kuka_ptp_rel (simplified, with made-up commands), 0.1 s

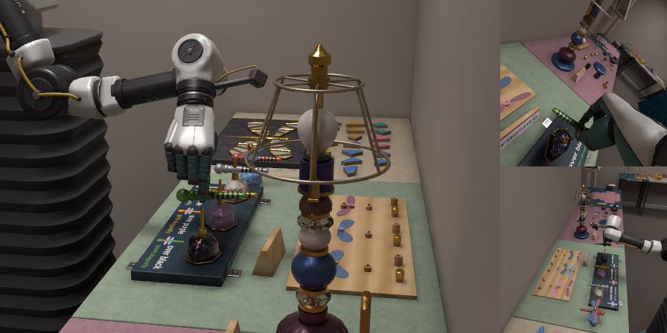R joints 23 6 80 -31 -95 75, 489 -381 138, 0 0 -100, 13 -99 0, 2, tips 16 34 125, 16 57 126, 6 46 63, -10 43 56, -22 42 51. Torso joints 418. Base. Camera 748 -1435 526, -16 94 -30, 99 17 0

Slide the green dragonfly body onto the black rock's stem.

PTP_REL {A1 0.04, A2 -0.64, A3 -0.12, A4 -0.76, A5 -0.92, A6 1.48}
GRIP(0.0)
